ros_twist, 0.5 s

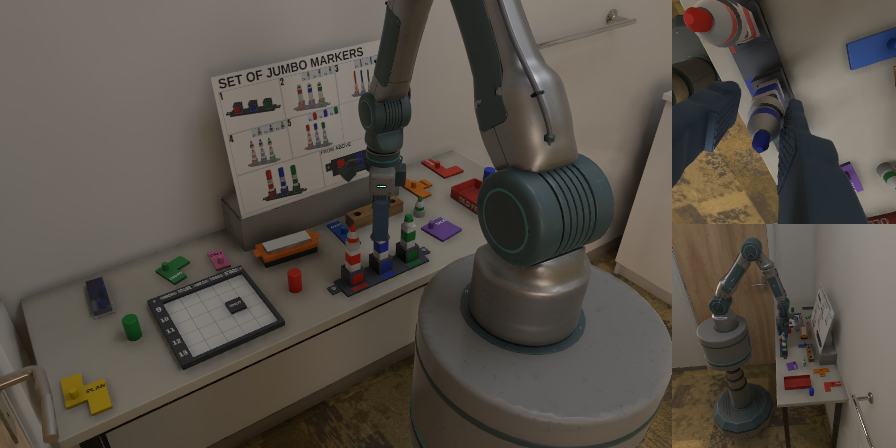R 412 -122 108, -1 1 -100, 65 -76 -1, 36. Base. Camera -233 610 784, 60 -56 -57, -70 -72 -2

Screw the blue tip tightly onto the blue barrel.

twist: {linear: {x: 0.015, y: 0.020, z: 0.002}, angular: {x: 0.00, y: -0.03, z: 1.63}}
gripper: {position: 0.036}
cmd_vel: {linear: {x: 0.000, y: 0.000}, angular: {z: 0.000}}
